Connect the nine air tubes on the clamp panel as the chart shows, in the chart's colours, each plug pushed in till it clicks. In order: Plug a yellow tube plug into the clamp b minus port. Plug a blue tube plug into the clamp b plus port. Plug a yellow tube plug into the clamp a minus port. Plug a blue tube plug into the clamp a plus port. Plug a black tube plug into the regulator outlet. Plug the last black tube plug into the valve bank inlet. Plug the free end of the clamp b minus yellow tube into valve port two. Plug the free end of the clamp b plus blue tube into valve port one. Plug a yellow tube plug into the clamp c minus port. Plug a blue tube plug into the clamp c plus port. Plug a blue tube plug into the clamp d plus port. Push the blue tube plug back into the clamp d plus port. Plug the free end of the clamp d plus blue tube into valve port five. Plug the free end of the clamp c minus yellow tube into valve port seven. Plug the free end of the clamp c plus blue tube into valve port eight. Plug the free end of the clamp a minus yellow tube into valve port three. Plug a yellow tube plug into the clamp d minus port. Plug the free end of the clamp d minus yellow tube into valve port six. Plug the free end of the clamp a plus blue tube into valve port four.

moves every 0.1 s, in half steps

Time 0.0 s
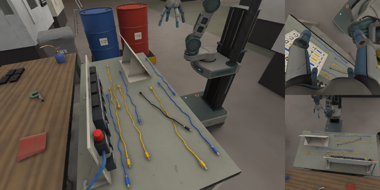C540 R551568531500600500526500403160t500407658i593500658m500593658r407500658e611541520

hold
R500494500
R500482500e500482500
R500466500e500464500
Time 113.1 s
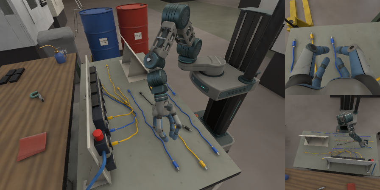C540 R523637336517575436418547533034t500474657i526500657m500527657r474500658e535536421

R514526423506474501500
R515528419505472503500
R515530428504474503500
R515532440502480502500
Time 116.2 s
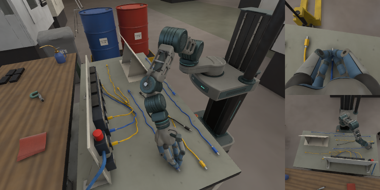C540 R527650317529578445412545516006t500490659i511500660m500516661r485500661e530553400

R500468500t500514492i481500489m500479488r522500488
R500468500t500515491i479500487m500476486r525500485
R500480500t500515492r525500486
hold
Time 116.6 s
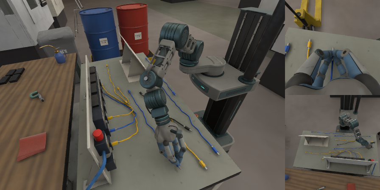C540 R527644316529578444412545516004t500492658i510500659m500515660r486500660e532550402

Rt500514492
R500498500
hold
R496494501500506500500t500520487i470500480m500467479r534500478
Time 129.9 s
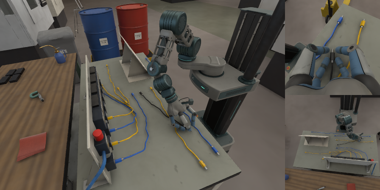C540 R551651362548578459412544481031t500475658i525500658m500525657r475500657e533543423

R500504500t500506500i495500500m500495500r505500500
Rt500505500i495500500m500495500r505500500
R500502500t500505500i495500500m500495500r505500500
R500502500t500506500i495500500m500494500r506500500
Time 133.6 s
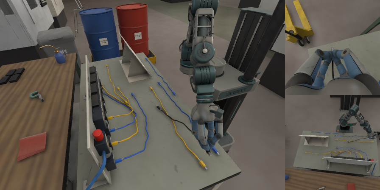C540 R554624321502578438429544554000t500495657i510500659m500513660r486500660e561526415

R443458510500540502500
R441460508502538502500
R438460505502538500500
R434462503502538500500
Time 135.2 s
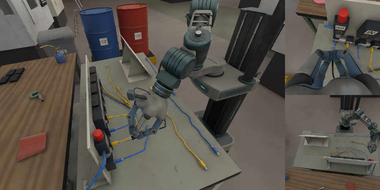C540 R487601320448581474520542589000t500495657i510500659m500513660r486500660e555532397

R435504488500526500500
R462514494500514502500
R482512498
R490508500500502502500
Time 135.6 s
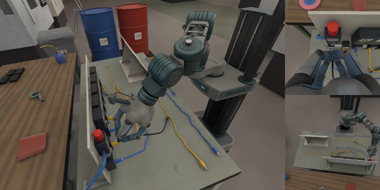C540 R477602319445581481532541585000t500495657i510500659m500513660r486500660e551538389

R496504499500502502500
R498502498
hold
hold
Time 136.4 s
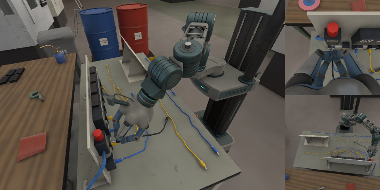C540 R476603318444581482533542585000t500495657i510500659m500514660r486500660e551540387

R474500497
R479498494
R481498494
R480498496
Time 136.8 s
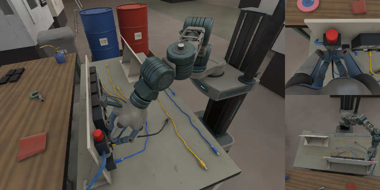C540 R472603317445582482533541585000t500495657i510500659m500514660r486500660e548543385

hold
R490498500
hold
hold
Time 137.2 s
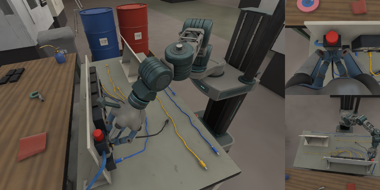C540 R471603317445582482533541585000t500495657i510500659m500514660r486500660e548543384

hold
hold
R486498497
R480498496
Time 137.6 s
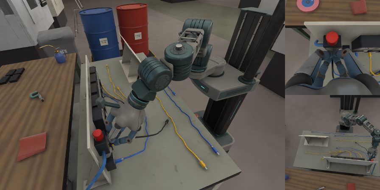C540 R471603317446582482533540585000t500495657i510500659m500514660r486500660e548544384

R477496495500502500500
R475496495
R478496495497500505500
R478498495495500513500
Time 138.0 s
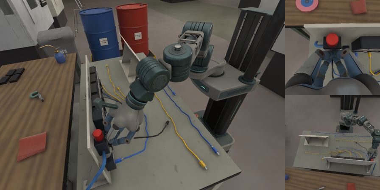C540 R470603316446583483534539585000t500495657i510500659m500514660r486500660e547546382

R480498496492500521500
R484498499490500529500
R486500499487500532500
R487500501487500532500
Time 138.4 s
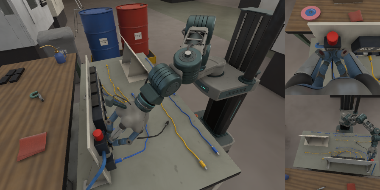C540 R471603316433571479526550583000t500495657i510500659m500514660r486500660e550541386

R491500502491500523500
R493498503
hold
R491496502
hold
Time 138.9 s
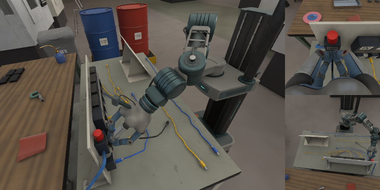C540 R471603316429566477523553582000t500495657i510500659m500514660r486500660e552540387

hold
R491496502t500522484i464500471m500460470r540500470
R493496503t500505493i483500486m500479484r521500484
R495496503t500488499i507500497m500503495r497500495
R497498504t500482501i516500499m500512497r489500497
R501498504t500482503m500513499r488500499
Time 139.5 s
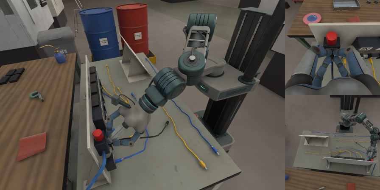C540 R470603317428565477523554581019t500482656i518500656m500520657r479500657e552540388

R505498503t500489502r489500500
R504494503t500492502i508500502m500504501r495500501
R505490503t500493501i506500501r500500501
R509484504t500494501i505500501m500499500
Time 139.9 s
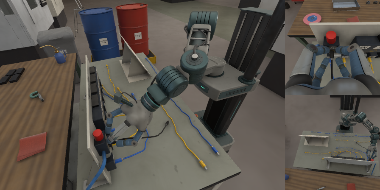C540 R472601318428565477523554581035t500473657i528500657m500527658r472500658e553539389

R516476503i502500501r502500500
R525466505t500501500i499500500
R532460511502500500500i498500500
R544462526509496498500t500503500i498500500
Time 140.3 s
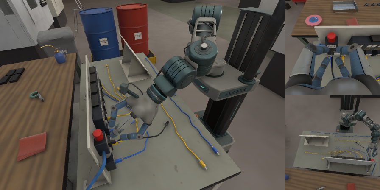C540 R477594319428565477522553582035t500472658i528500658m500527657r474500658e556535391

R552470533517488495500
R548476537533472499500
R540480533547458502500
R533486527554452505500
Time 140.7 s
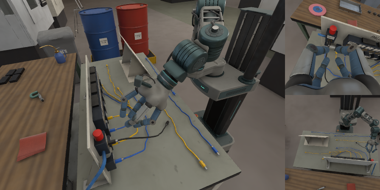C540 R487590327432571479501530595034t500474658i527500658m500527657r474500658e561529399

R532492523554450507500
R530498523554448507500
R527504526554448507500
R525508526552450505500
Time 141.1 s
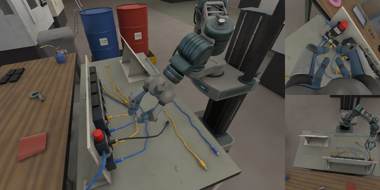C540 R493590332436574482464491593034t500474658i527500658m500527657r474500658e563526403

R526508524552450505500
R526510524552448505500
R523510525553448503500
R523508527553450501500
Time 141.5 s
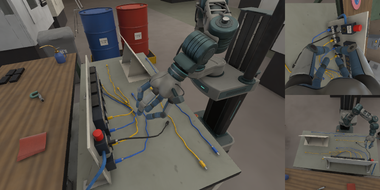C540 R499592337439578487435459564034t500474658i527500658m500527657r474500658e565525405

R519508525549452500500
R513506515533470501500
hold
hold
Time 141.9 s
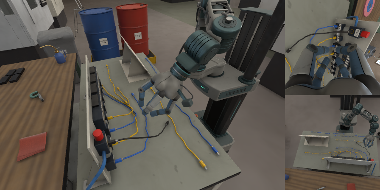C540 R501593340440580492425449542034t500474658i527500658m500527657r474500658e566524405

hold
hold
R508504512521478498500
R516508522544458495500
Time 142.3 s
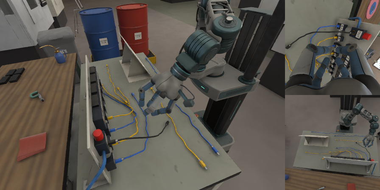C540 R502593342442581494421446529034t500474658i527500658m500527657r474500658e566524405

R521510529553450493500
R518512530555452491500
R516512532554452487500
R516512532555454483500
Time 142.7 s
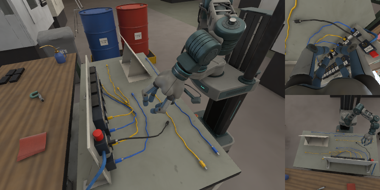C540 R506596348448585507416451479034t500474658i527500658m500527657r474500658e567525402

R515514536554456477500
R515516538553460470500
R511516543549464461500
R511522547545470452500
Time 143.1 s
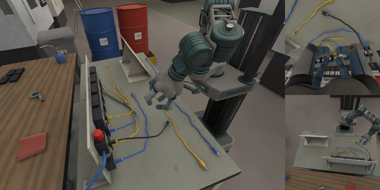C540 R509599357465590526420485442034t500474658i527500658m500526657r474500658e566527394

R508544549532482445500
R505568544518496444500
R500576541505516456500e441516516
R498572536496532471500e442498553
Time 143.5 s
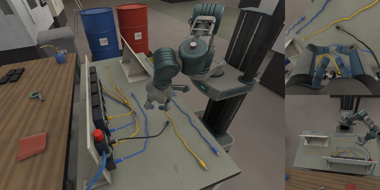C540 R511613366497593536420519443034t500474658i527500658m500526657r474500658e557533389

R502568531492548482500e448490565
R501568525489564492500
R501560515490562498500
R502546509492550500500
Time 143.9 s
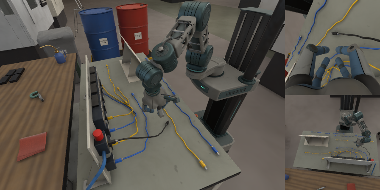C540 R512626370515595529405522477034t500474658i527500658m500526657r474500658e548532397

R501528504492532500500
R499514504494518499500
R500506502498508500500
R500504502500504500500
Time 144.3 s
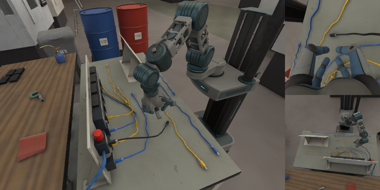C540 R512629371518595525403521488034t500474658i527500658m500526657r474500658e546532399

R500502500
hold
hold
R516520499500494500500
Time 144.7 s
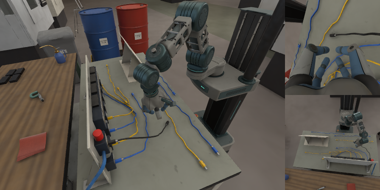C540 R512629371518595525403521488034t500474658i527500658m500526657r474500658e546532399

R535540497502486498500
R550554496505480497500
R554558495507478497500
R547556498505482497500
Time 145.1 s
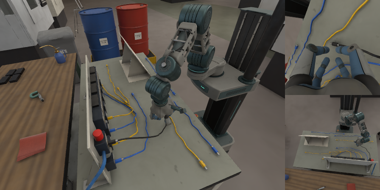C540 R523641370516594531406524475034t500474658i527500658m500526657r474500658e548534394

R536550502503488496500
R521544506500494498500
R511540506
R503532505500498500500
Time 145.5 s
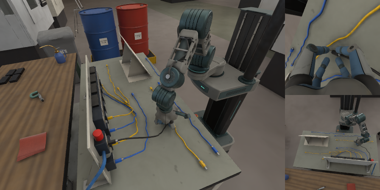C540 R527650371516593532408525472034t500474658i527500658m500526657r474500658e548537389

R502522502
R500510500
hold
hold
R500502500t500506500i495500500m500495500r505500500
